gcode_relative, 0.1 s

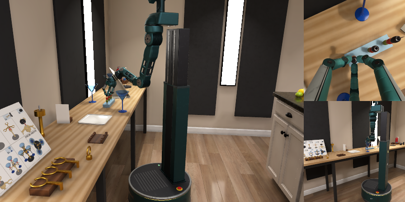R 332 -410 117, 25 -34 -91, -97 -15 -21, 13, tips 0 -16 153, 13 7 153, -12 7 152. Base. Camera 775 1612 593, -38 -89 -25, -92 39 1

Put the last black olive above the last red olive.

G91 G1 X-0.1 Y0.4 Z-0.8 A0.0 B0.0 C0.0 S15.5
M100 (thumb) 0.0 -0.9 0.2
M100 (index) 0.9 0.8 0.2
